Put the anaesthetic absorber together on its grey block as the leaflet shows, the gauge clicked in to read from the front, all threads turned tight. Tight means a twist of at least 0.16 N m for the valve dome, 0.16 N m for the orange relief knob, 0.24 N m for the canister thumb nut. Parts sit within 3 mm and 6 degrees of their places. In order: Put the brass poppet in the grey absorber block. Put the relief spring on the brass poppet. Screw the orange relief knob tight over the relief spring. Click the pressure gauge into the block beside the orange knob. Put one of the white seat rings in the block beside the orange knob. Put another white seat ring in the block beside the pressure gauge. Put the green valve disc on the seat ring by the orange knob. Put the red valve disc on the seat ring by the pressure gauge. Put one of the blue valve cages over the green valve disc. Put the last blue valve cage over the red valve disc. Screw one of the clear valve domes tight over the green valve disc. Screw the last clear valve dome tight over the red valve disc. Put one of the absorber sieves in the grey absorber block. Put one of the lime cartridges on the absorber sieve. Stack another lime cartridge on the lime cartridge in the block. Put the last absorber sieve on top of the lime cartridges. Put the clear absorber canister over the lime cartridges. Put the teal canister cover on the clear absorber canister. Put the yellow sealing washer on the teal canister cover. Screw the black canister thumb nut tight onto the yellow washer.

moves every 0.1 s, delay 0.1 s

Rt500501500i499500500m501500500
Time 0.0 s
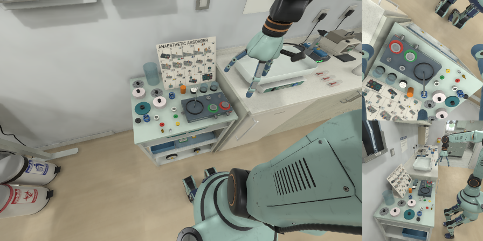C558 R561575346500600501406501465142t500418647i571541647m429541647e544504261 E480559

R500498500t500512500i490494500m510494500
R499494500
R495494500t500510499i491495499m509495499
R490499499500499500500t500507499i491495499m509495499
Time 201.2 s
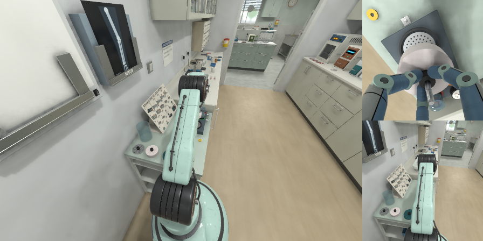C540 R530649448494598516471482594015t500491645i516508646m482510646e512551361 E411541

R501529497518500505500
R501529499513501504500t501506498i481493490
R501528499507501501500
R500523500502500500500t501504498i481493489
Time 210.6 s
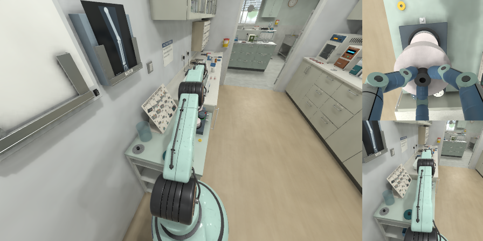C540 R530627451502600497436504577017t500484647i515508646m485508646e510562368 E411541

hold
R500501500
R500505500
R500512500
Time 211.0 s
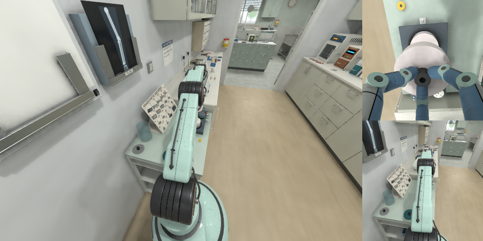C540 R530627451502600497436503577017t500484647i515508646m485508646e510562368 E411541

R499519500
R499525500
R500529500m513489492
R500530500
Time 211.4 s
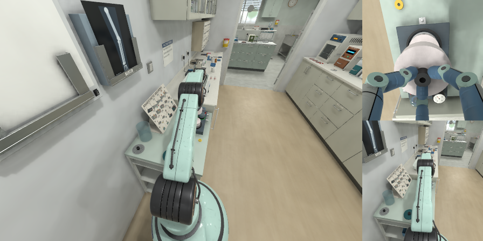C540 R530637451502600497436504577017t500484647i515508646m485508646e510564369 E411541

R500529500
R500528500
R500525500
R500518500
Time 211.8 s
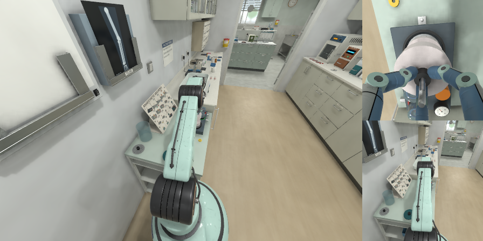C540 R530650451502600497436504577017t500484647i515508646m485507646e510568370 E411541

R500511500
R500505500
hold
hold
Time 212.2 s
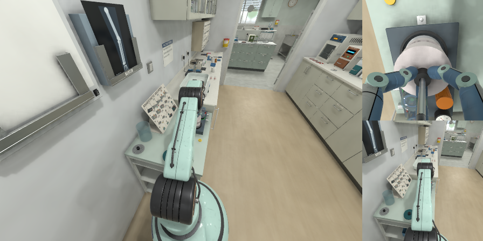C540 R530654451502600497436503577017t500484647i515508646m485507646e511569371 E411541

Rt500507497i493495496m507495496
Rt500499500i499500500m501500500
Rt500498500i502501500m498501500
Rt500496500i504502500m497502500
Rt500496500i504502500m496502500
Ri503501500
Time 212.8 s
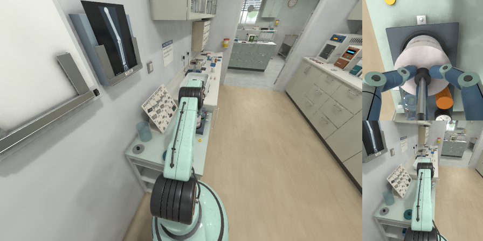C540 R530654451502600497436503577026t500479647i518510646m482509646e511569371 E411541

Rt500498500
Ri501501500m499501500
R500493500t500495499i504503500m497503500
R500480500m497503500
R500467500t500497500
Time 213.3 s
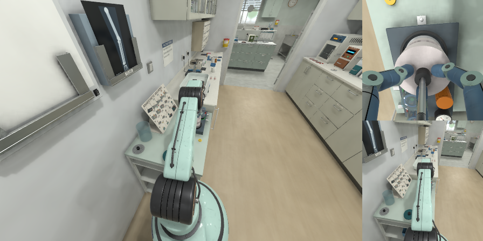C540 R530652451502600497436503577034t500475646i522512646m479512646e510567370 E411541

R500457500
R496454497
R489457491499501500500
R478473481499502500500
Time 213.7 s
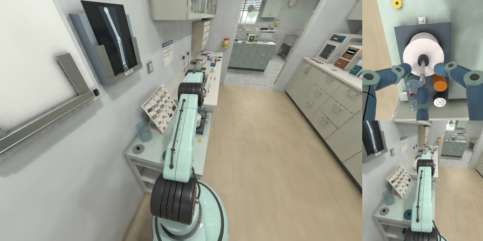C540 R529633450502600497437503577038t500473647i524514646m477513646e509559366 E411541

R466498471500503500500
R458514464500503500500
R456519462500503500500
R458520463500503501500
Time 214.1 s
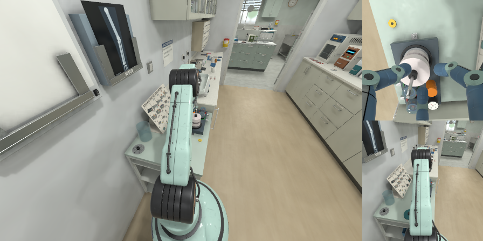C540 R513633437502600498440503580038t500473647i524514646m477513646e498541356 E411541

R458520463500503501500
R458520463500503500500
R457520463500504500500
R457520464500504501500
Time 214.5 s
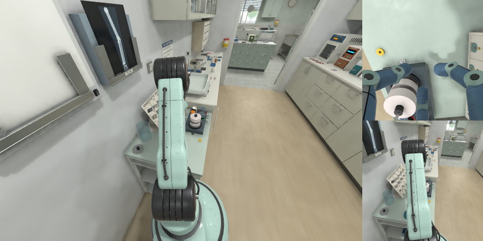C540 R494643420502600498444502583038t500473647i524514646m477513646e488532347 E411541

R456520465500503501500
R456520466500503500500
R454520467500503500500
R453521468499503501500
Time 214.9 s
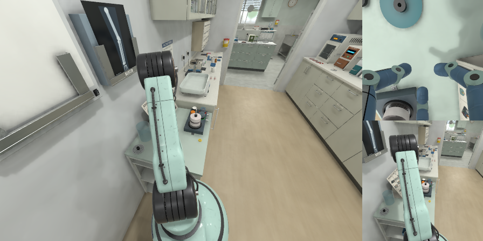C540 R475652405501600499448501586038t500473647i524514646m477513646e478530341 E411541

R452520471500503501500
R451520476500503501500
R448520479500503501500
R446520486500503501500
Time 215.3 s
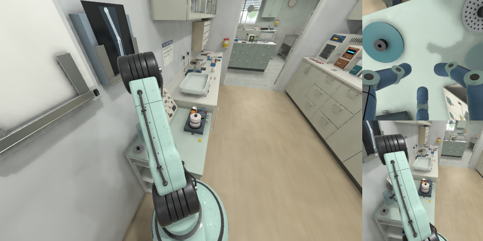C540 R453661392501600499452501588038t500473647i524514646m477513646e466532339 E411541

R445519495500503501500
R444519502500503501500
R444519506501503501500
R455519507501502501500
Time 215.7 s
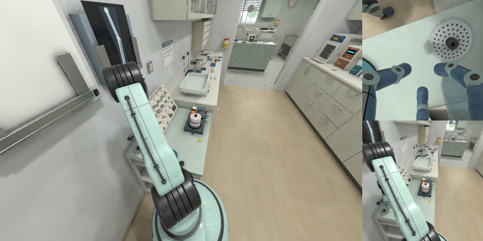C540 R429669390501600499457501590038t500473647i524514646m477513646e452542341 E411541

R471521505500501501500
R487518503500501501500
R496508502
hold
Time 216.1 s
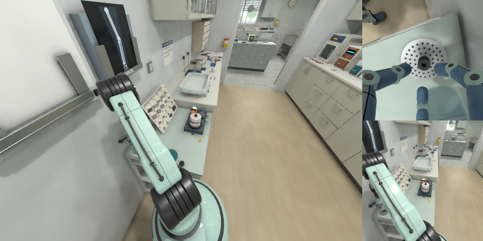C540 R417677392501600500459501591038t500473647i524514646m477513646e447549344 E411541

hold
hold
R501507501
R501514501
